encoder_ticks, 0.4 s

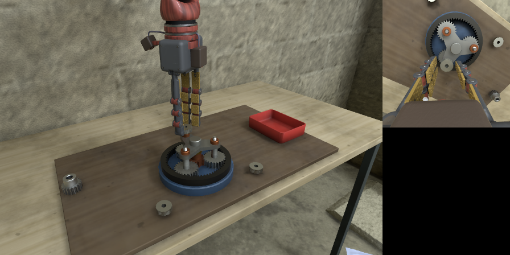R joints 12 23 34 86 0 37 166, 602 -125 122, 0 0 -100, -2 100 0, 42. Torso joints 262. Base. Camera 349 308 367, 43 -78 -46, -88 -47 -3
2189,2310,2429,3030,2049,2466,3941,42,262,0,0,2048

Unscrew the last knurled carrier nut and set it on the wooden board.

2189,2310,2430,3031,2049,2464,3941,18,262,0,0,2048
